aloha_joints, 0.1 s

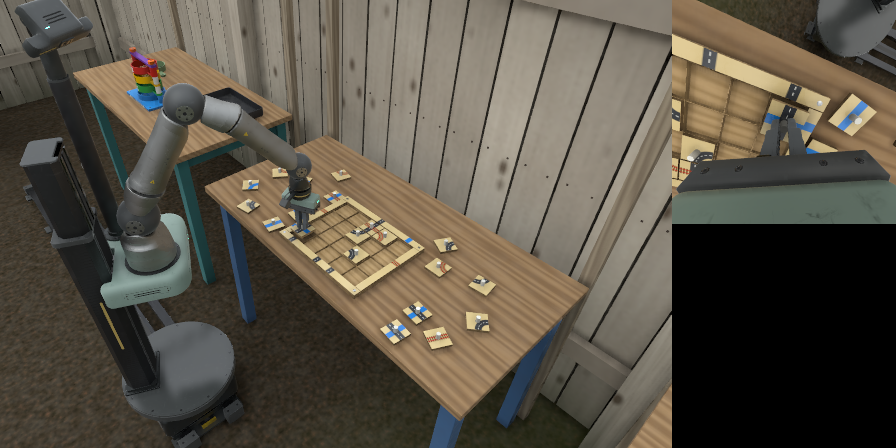R joints 10 25 9 112 -5 43 -49, 509 -21 834, 1 0 -100, -78 63 0, 10. Torso joints 412. Base. Camera 285 -1169 1809, 22 74 -64, 96 -28 0
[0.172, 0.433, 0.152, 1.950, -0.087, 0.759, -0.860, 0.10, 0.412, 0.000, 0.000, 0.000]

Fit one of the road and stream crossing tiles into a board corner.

[0.174, 0.443, 0.150, 1.956, -0.089, 0.744, -0.861, 0.00, 0.412, 0.000, 0.000, 0.000]
